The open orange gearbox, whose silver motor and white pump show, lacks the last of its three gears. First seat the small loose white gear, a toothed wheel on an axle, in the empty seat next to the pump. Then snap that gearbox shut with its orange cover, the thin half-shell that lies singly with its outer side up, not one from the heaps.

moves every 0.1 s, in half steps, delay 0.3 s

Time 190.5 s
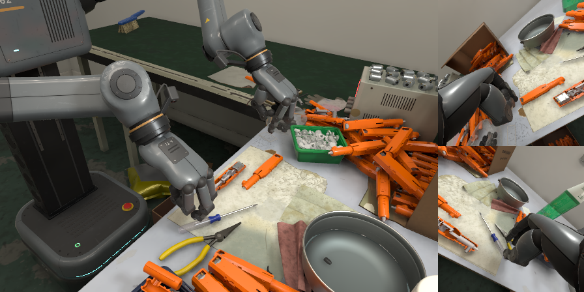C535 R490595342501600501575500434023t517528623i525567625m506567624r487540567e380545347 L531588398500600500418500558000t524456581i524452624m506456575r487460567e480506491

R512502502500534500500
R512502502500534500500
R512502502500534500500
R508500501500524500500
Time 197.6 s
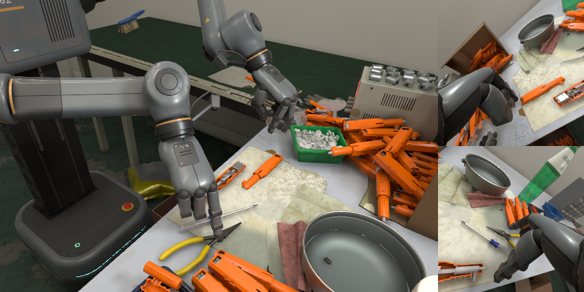C535 R492600342499600501537501407063t517492623i528599626m506544575r487540566e393548356 L531588398500600500418500558000t524456581i524452624m506456575r487460567e480506491

R500504500498510499500t500511487i500489487
Rt500511491i500488485
Rt500510496i500490489
Rt500506499i499490496
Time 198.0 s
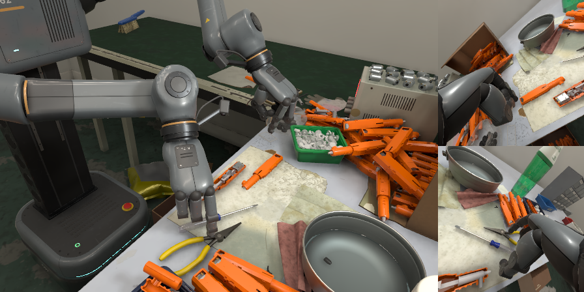C535 R492602343500600499523499403038t518511614i527586622m506544575r487540566e395549359 L531588398500600500418500558000t524456581i524452624m506456575r487460567e480506491

Rt500504500i499490499
Ri500495500
Ri500497500
Ri500499500
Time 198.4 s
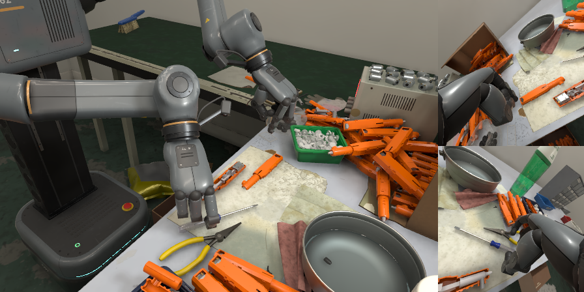C535 R492602343501600499523499403020t518522607i526572609m506544575r487540566e395550359 L531588398500600500418500558000t524456581i524452624m506456575r487460567e480506491

Rt500502500
Rt500501499i500497499
Rt500505498i499493497m500500497r500500498
Rt500501500i500499500m500500499r500501500
Ri500502501m500500501r500500501
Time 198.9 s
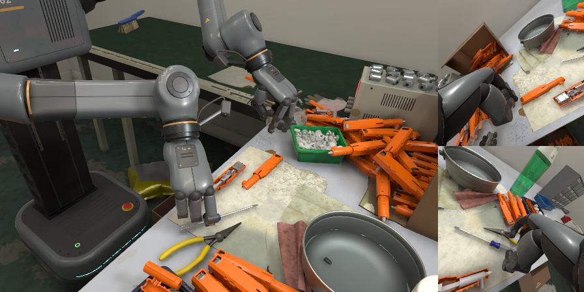C535 R492602343501600499523499403015t518525608i526567609m506544575r487540566e395550359 L531588398500600500418500558000t524456581i524452624m506456575r487460567e480506491

Rm500500502
hold
Ri500501500
hold
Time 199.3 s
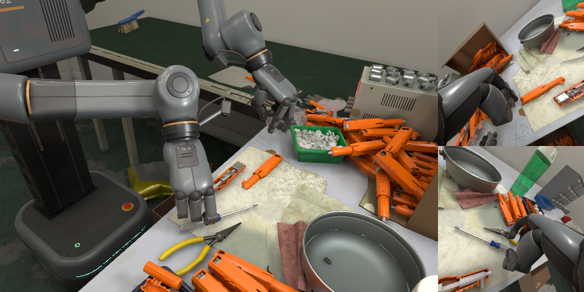C535 R492602343501600499523499403013t518526608i526567609m506544575r487540567e395550359 L531588398500600500418500558000t524456581i524452624m506456575r487460567e480506491

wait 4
R500512500
R500522500498498499500
R500526500
R500522500
R500520500
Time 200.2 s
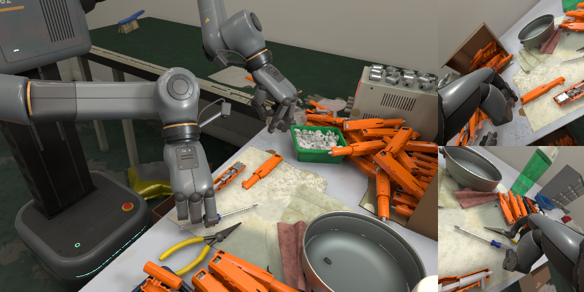C535 R492604342501600499523499403014t518526608i526567609m506544575r487540567e395551360 L531588398500600500418500558000t524456581i524452624m506456575r487460567e480506491

R500516500
R500510500
hold
hold
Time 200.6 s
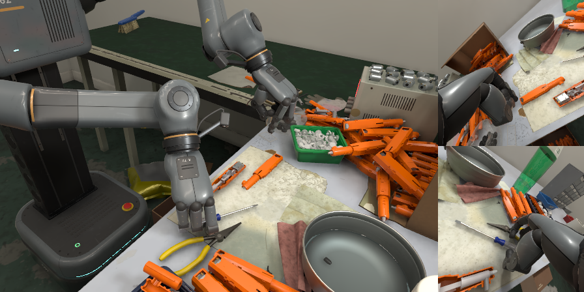C535 R492609342501600498524498403014t518526608i526567609m506544575r487540567e395553361 L531588398500600500418500558000t524456581i524452624m506456575r487460567e480506491

hold
R500500500
R500502500
R500504500
R500506500
R500506500
R500500500
hold
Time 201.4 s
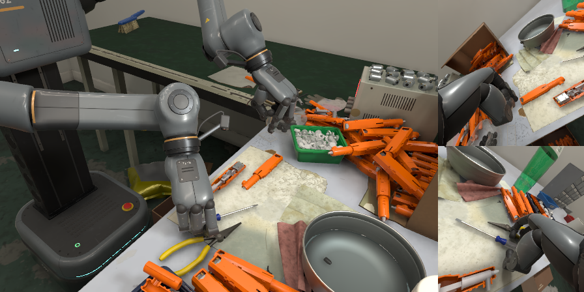C535 R492609342501600498523498403014t518526608i526567609m506544575r487540567e395553361 L531588398500600500418500558000t524456581i524452624m506456575r487460567e480506491

hold
hold
Ri500500501
hold
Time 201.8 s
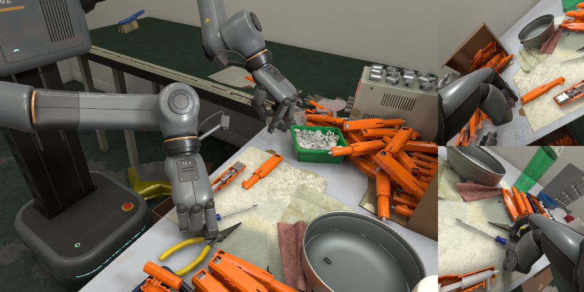C535 R492609342501600498523498403014t518526608i526567609m506544575r487540567e395553361 L531588398500600500418500558000t524456581i524452624m506456575r487460567e480506491

Rt500503500i500498500
Rt500505500i500495500
Ri500495500
Ri500495500
Ri500495500
Rt500501500i500495500
